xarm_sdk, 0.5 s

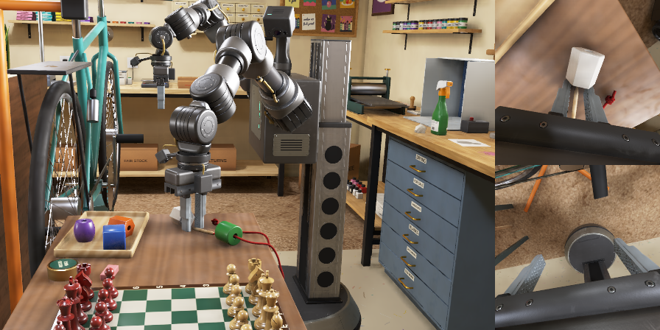R 455 40 177, 0 0 -100, 0 -100 0, 110. L 379 766 12, 0 1 -100, -83 -55 0, 22. Camera 422 1855 393, -14 -96 -23, -99 13 3
right.set_servo_cartesian([455.1, 40.4, 176.7, 180.0, 0.0, 0.0])
right.set_gripper_position(850)
left.set_servo_cartesian([378.7, 766.1, 12.1, -179.8, 0.2, -56.4])
left.set_gripper_position(170)

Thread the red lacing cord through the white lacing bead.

right.set_servo_cartesian([455.0, 40.7, 176.7, 180.0, 0.0, 0.0])
left.set_servo_cartesian([354.3, 801.5, 37.8, -179.8, 0.2, -56.3])
left.set_gripper_position(171)
